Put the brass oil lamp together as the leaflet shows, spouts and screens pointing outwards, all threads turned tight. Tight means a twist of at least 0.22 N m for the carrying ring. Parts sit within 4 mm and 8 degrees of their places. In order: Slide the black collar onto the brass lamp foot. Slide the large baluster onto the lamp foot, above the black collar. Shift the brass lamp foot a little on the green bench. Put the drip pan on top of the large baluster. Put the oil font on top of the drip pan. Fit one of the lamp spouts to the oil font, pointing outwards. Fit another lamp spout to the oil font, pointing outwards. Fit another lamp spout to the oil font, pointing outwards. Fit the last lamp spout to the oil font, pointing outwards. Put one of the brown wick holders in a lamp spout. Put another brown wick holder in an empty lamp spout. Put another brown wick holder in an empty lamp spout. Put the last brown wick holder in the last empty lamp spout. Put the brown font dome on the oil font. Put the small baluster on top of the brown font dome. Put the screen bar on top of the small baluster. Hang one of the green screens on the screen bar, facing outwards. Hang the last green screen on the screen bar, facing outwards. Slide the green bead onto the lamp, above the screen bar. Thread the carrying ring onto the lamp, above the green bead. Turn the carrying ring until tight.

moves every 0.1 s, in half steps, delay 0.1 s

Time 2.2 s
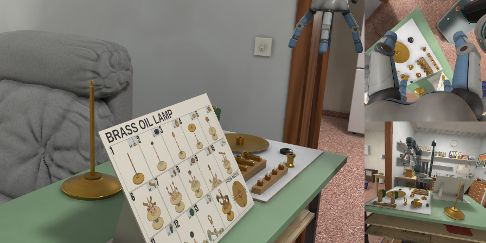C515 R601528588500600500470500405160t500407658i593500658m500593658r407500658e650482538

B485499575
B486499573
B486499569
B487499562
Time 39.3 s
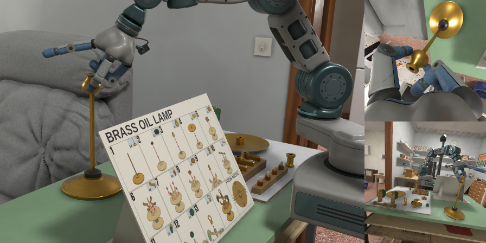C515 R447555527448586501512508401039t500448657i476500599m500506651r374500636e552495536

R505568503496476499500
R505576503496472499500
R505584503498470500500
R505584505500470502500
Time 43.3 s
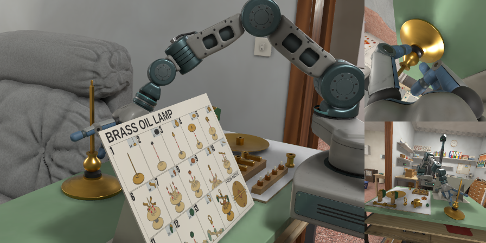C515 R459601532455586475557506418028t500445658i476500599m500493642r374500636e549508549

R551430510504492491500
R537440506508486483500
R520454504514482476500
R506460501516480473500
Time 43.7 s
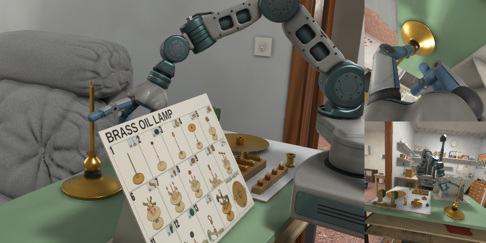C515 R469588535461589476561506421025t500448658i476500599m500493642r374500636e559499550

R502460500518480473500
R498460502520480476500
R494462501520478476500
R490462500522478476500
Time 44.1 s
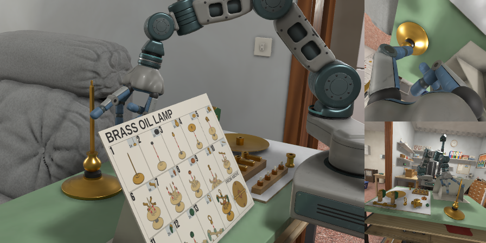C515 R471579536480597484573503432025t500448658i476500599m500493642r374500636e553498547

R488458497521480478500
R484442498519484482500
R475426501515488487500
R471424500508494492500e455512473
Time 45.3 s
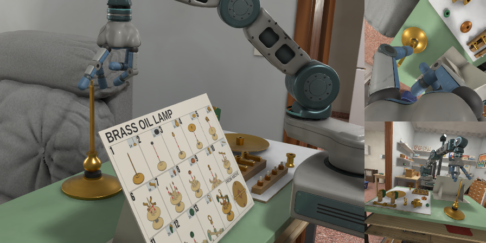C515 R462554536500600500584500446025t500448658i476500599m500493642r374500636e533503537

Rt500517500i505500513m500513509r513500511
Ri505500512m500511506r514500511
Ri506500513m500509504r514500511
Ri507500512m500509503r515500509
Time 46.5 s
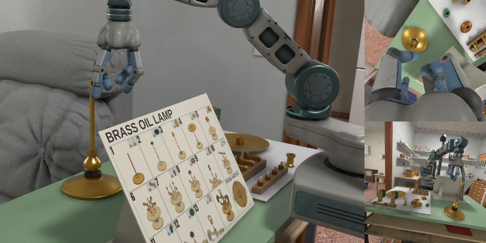C515 R462554536500600500584500446041t500465658i500500637m500526656r420500663e533503537

Ri513500508r500500499
Ri513500508r515500502
Ri513500508r517500503
Ri514500507r517500502
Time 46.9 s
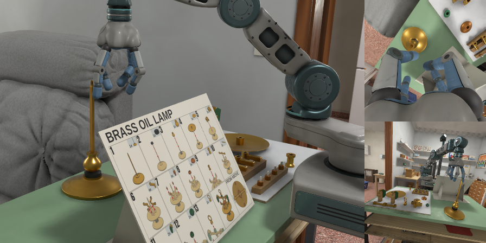C515 R462554536500600500584500446050t500465658i510500645m500534657r426500663e533503537

Ri514500506r511500500
Ri514500506r508500500
Ri511500505r507500499
Ri508500504r506500499
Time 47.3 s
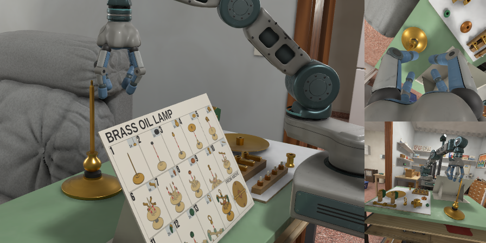C515 R462554536500600500584500446050t500465658i526500653m500535657r444500665e533503537

Ri506500503r505500499
Rr505500499
Rr505500499
Ri501500500r505500498
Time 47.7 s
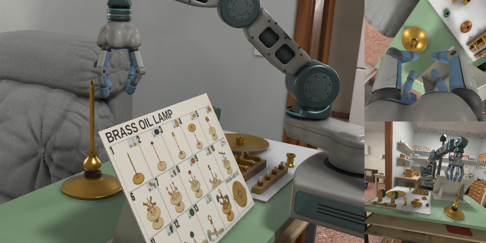C515 R462554536500600500584500446050t500465658i534500658m500535657r450500664e533503537

Rr499500498
Rr504500498
Rr506500498
Rr508500498
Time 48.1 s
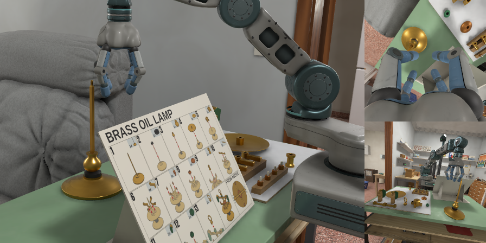C515 R462554536500600500584500446050t500465658i535500658m500535657r454500662e533503537

Rr506500498
Rr505500498
Rr505500497
hold
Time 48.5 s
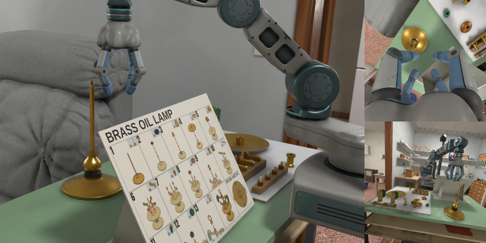C515 R462554536500600500584500446050t500465658i535500658m500535657r462500659e533503537

Rr502500499
hold
hold
R490500498t500503499i496500499m500497499r503500499
R479498495t500508497i488500496m500488496r512500496
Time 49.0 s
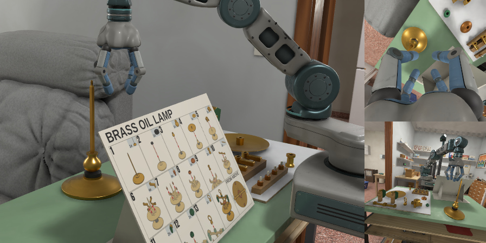C515 R462554536500600500584500446050t500465658i535500658m500535657r465500658e533503537

R461500491t500503499i495500499m500496499r505500499
R449500490t500507498i489500496m500489496r512500496
R443506489t500499501i500500501m500500501r500500501
R447514490t500497501i505500502m500505502r495500502
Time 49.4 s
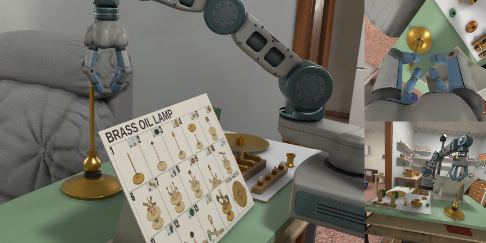C515 R453554534500600500584499446033t500473655i525500655m500525654r476500655e524507534

R463528494t500496502m500507503r492500503
R478538497
R492534500
R500524500
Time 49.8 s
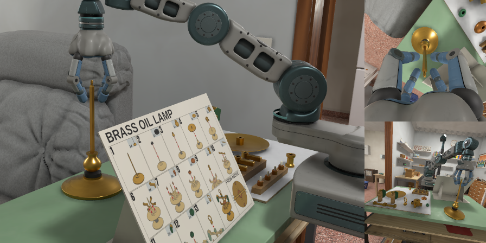C515 R446560533501600500584499446043t500469657i531500657m500531657r469500657e515513530

R500512498
hold
hold
hold
Rt500505500i496500500m500496500r505500500
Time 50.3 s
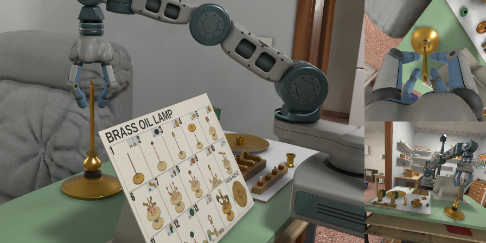C515 R446563533500600500584500446043t500469657i531500657m500531657r469500657e516514531

hold
Rt500505500i496500500m500496500r505500500
Rt500505500i496500500m500496500r505500500
Rt500505500i496500500m500496500r505500500
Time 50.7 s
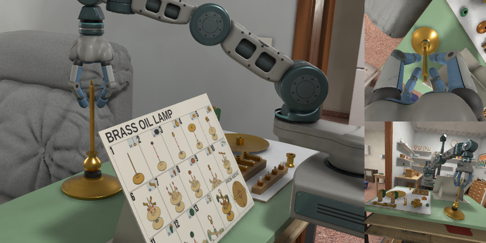C515 R446563533500600500584500446034t500474658i527500657m500527657r474500657e516513531

Rt500505500i496500500m500496500r505500500
Rt500505500i496500500m500496500r505500500
Rt500505500i496500500m500496500r505500500
Rt500505500i496500500m500496500r505500500
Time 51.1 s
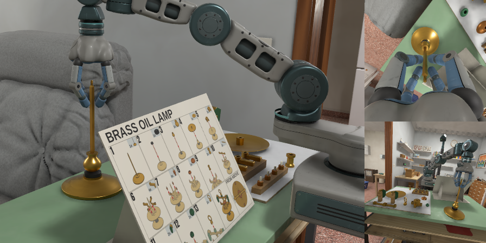C515 R446563533500600500584500446023t500481658i522500657m500522657r480500657e516513531

Rt500505500i496500500m500496500r505500500
Rt500505500i496500500m500495500r505500500
Rt500505500i496500500m500495500r505500500
Rt500506500i496500500m500495500r505500500
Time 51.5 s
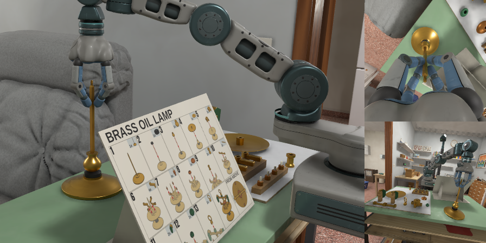C515 R446563533500600500584500446011t500487658i518500657m500517657r485500658e516513531

Rt500500499i496500500m500495500r505500500
Rt500499499i496500500m500495500r506500500
R502500500i496500500m500495500r500500499
Ri495500500m500495500r500500499
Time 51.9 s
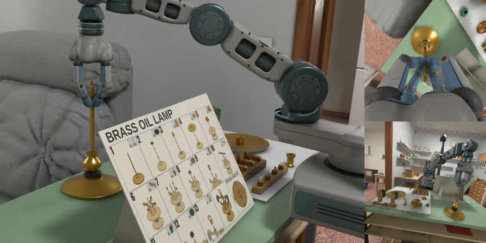C515 R446563533500600500584500446006t500486658i513500658m500512658r488500659e516513531

Rt500505497i494500496m500493496r510500495
Rt500515492i481500488m500480487r525500486
Rt500519488i474500481m500473480r532500479
Rt500518490i475500483r530500480
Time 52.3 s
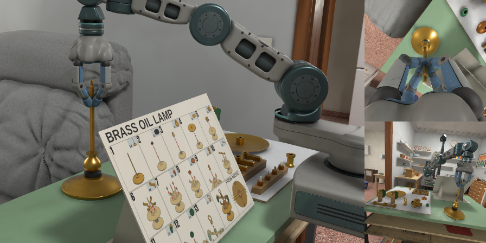C515 R446563533500600500584500446002t500489656i511500656m500510657r490500658e516513531

R500498502t500517490m500474482
R499496504
R499494504
R499490504t500519488i472500480m500471478r533500476
R499488504t500521486i469500476m500468475r536500473
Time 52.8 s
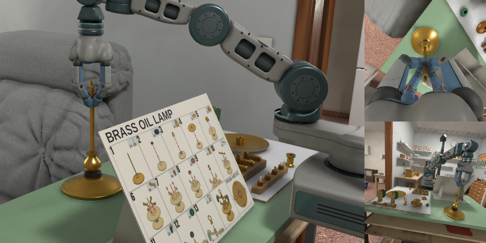C515 R446563533501600500584499446002t500489656i511500656m500510657r490500658e516514531

R499484504t500523484i466500473m500465471r539500469
R500480502
R502476502t500523485
R502474502t500523484
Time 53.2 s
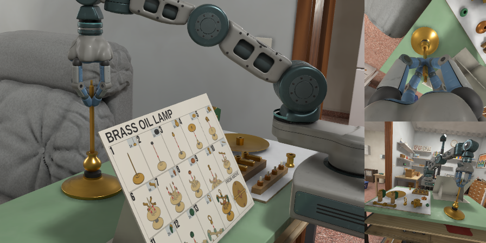C515 R446563533501600500584499446001t500489656i511500656m500510657r491500658e515514530

hold
hold
hold
R504472499
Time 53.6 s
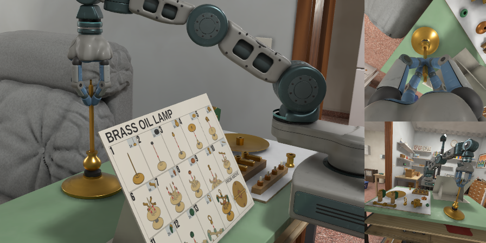C515 R445562534501600500584499445001t500489656i511500656m500509657r491500658e515514531

R504470499
R507470497
R511456496
R515458497
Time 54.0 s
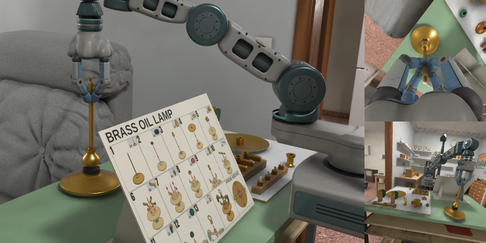C515 R445560533501600500584499446001t500489656i511500656m500510657r491500658e515513530

R519468496e515496505
R523482497e521496509
R527482500e527488508
R530480496e529482507
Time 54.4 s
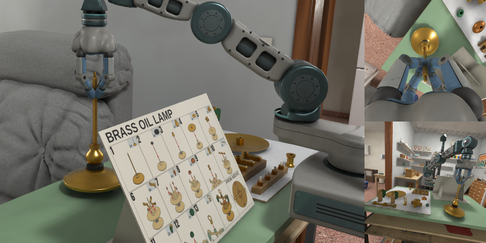C515 R449558533500600500584500446001t500489656i511500656m500509657r491500658e519512532

R530478495e532480505
R530480496e528480504
R530482496
R524482495
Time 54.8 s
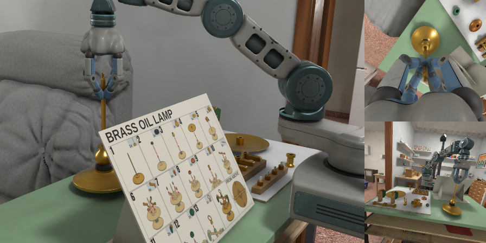C515 R453558532500600500584500446001t500489656i511500656m500509657r491500658e523509533

R519482496
R515484497
R511486498
R506486499
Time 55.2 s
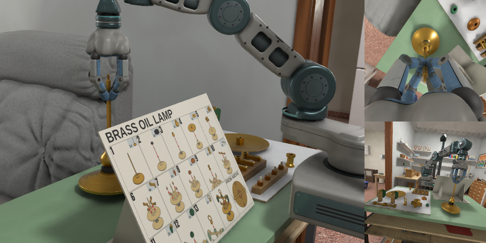C515 R456558532500600500584500446001t500489656i511500656m500509657r491500658e527507534

R504488499
R504488499
R506488499
R504488499
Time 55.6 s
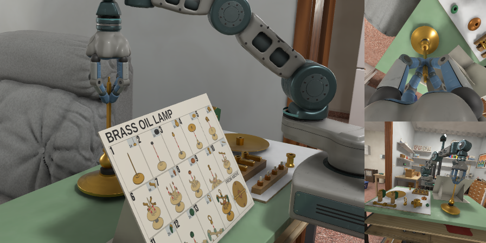C515 R456560532500600500584500446001t500489656i511500656m500509657r491500658e528507534

R502488498
R502490498
R502492500
R502490500
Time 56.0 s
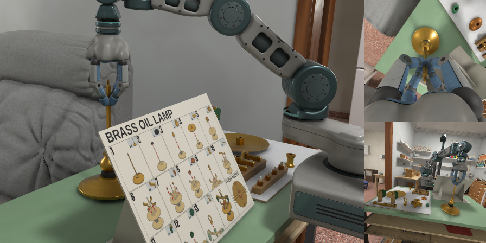C515 R456562532501600500584499446001t500489656i511500656m500509657r491500658e528507534

R502488500
hold
hold
R502490500e501508506
R504492499
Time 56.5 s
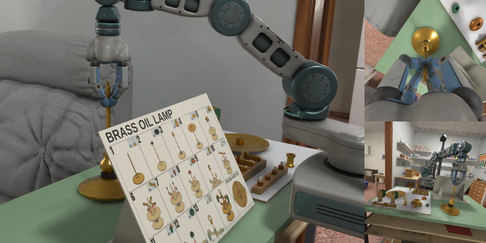C515 R456562532500600500584500446001t500489656i511500656m500510657r491500658e527508534

R504496501
hold
R500496500
R500496502
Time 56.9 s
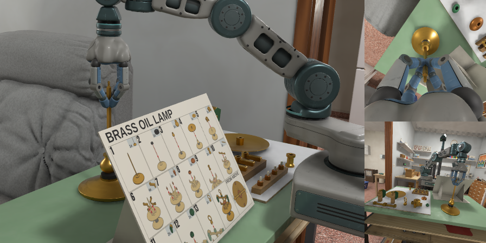C515 R456563532500600500584500446001t500489656i511500656m500510657r491500658e528509535

hold
hold
R500484500
hold
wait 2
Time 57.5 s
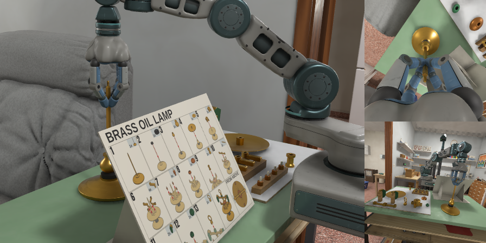C515 R456562532500600500584500446001t500489656i511500656m500510657r491500658e527509535

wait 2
R502482500
Rm500466471r538500469
Rt500522484i467500473m500467471r537500469
hold
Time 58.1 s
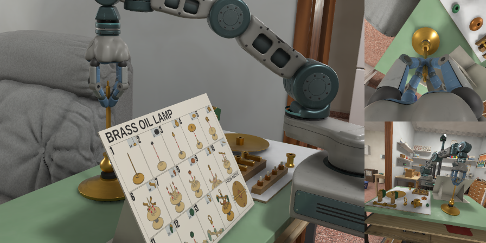C515 R456562532501600500584499446001t500489656i511500656m500510657r491500658e527509535

hold
Rm500467472r536500469
Rm500468472
Rr535500469
Ri468500473
R504496499t500510493i483500488m500484488r518500487
Rt500497500i503500500m500504500r496500501
R502494500t500495500i505500500m500506500r494500501
Rt500493500i506500500m500507500r492500501
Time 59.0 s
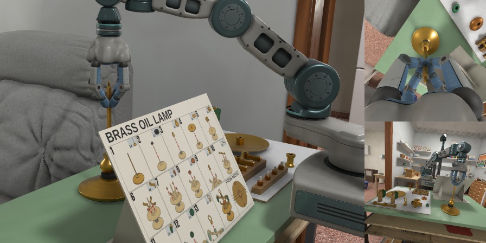C515 R457563532500600500584500446004t500489655i512500656m500512656r489500657e528509535

Rt500488501i511500500m500512500r485500500
Rt500485502i516500501m500517501r482500500
Rt500488502m500513501
hold
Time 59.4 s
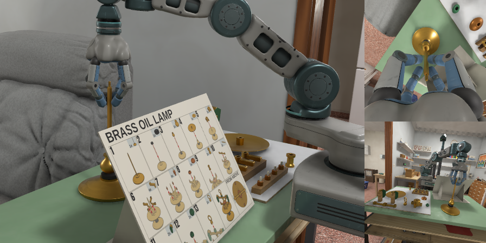C515 R456562532500600500584500446030t500475656i524500657m500525657r475500658e527509535

Rr498500500
hold
R500496500
R502490500m500499500e501490496
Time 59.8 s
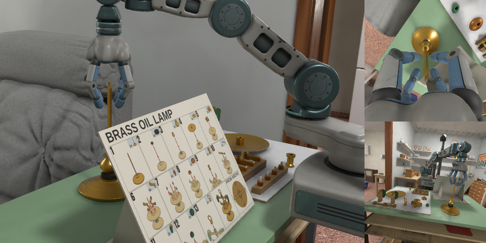C515 R456562532500600500584500446044t500469657i531500657m500532657r468500658e527509535

R500466500i499500500r501500500
R500432500e496458483
R515414507r501500500e507454487
R540414515e526464504
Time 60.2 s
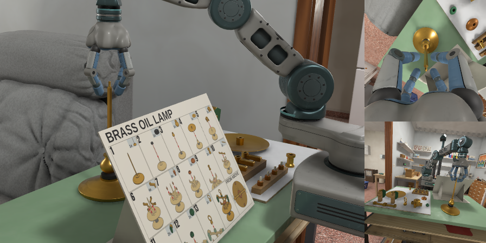C515 R456552532500600500584500446043t500469657i531500657m500531657r469500658e527504533

R569440538
R594484556
R605518563
R606532567
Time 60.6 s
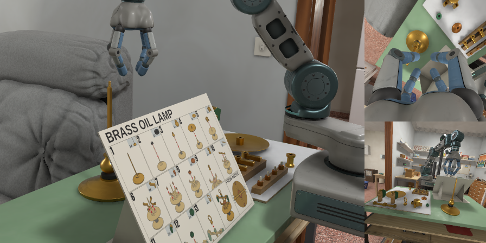C515 R472543541500600500584500445043t500469657i531500657m500531657r469500658e540495538

R601540570e605464532
R596544573
R592546574500508500500
R591548578498520502500
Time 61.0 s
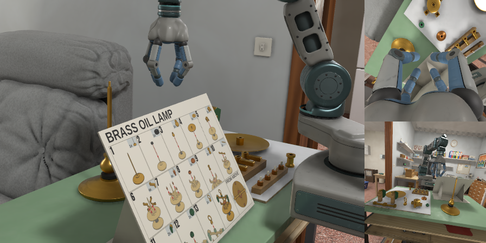C515 R494553556500600500584500445043t500469657i531500657m500531657r469500658e563487546

R585548577495540505500
R573544568494566509500
R562538561493582511500
R553532555495586511500
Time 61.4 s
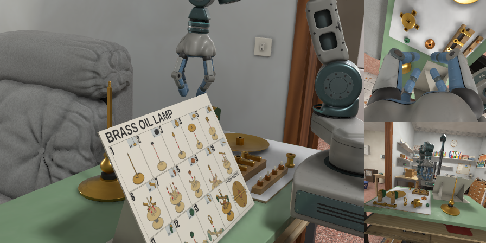C515 R510563572494600498557502418043t500469657i531500657m500531657r469500658e580485552

R548530550497586514500
R546532549501586515500
R546532549503586515500
R544532549505586513500
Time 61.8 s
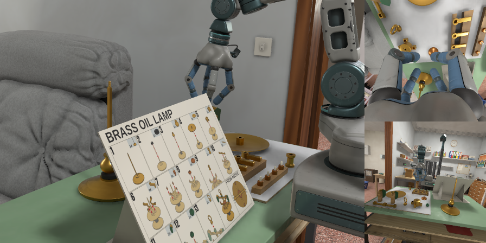C515 R521570584484599504496503400043t500469657i531500657m500531657r469500658e592483552

R542532551508586512500
R539532552508586510500
R539532552510586509500
R537534552513586507500
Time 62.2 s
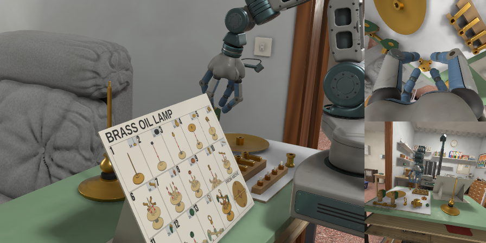C515 R529577595482596520436504423043t500469657i531500657m500531657r469500658e597482551

R536534551515586505500
R533534553516586504500
R533536555514586501500
R530536556515588499500
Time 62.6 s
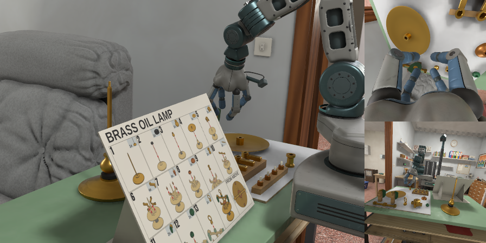C515 R538584607497593536403506478043t500469657i531500657m500531657r469500658e591483552

R528536558515586495500
R527538562514586493500e407544547
R528544566512578492500
R529548570510562494500
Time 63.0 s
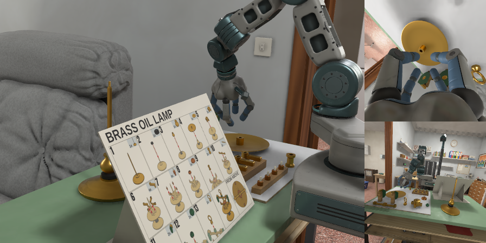C515 R545592621525589538409507541043t500469657i531500657m500531657r469500658e573489559

R523544561507540495500
R517534541505520497500
R509520523
R502508509500500500500
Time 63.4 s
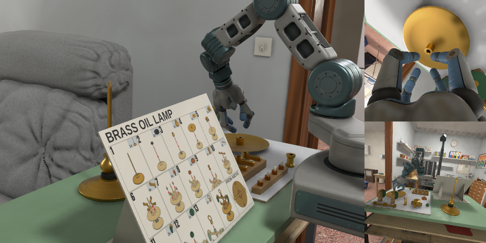C515 R550601632537586534424508564043t500469657i531500657m500531657r469500658e561499570

hold
R498500500
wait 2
Rt500492500i494500501m500494501r492500500
Ri490500498r485500503
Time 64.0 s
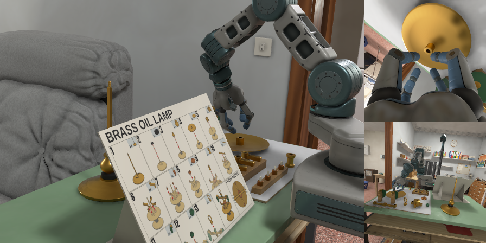C515 R550601632537587534424508564043t500469657i531500657m500531657r469500658e561500571

Ri485500494m500493501r484500503
Ri485500494m500493500r484500502
Ri486500493r484500501
Ri486500492r484500500
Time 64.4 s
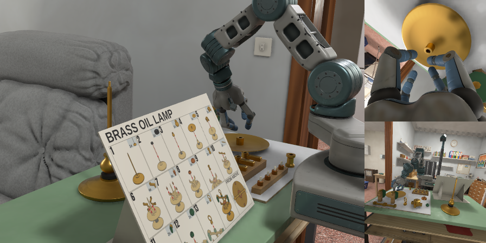C515 R550601632537587534423508564043t500461657i516500653m500523658r453500660e561500571

Ri487500491r484500499
Ri487500491r484500499
Ri488500490r484500498
Ri489500490r484500497
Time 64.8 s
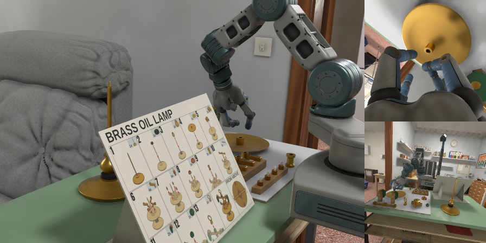C515 R550601632537587534423508564040t500461657i500500643m500520658r433500660e561500571

Ri489500489r484500496
Ri490500489r484500496
Ri493500493r502500502
Ri491500488r492500498
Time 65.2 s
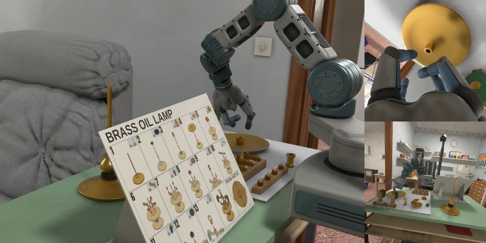C515 R550601632537587534423508564040t500461657i487500631m500520658r414500656e561500571

Ri492500488r484500494
Ri493500489r484500494
Ri496500491r485500493
Ri498500493r485500492
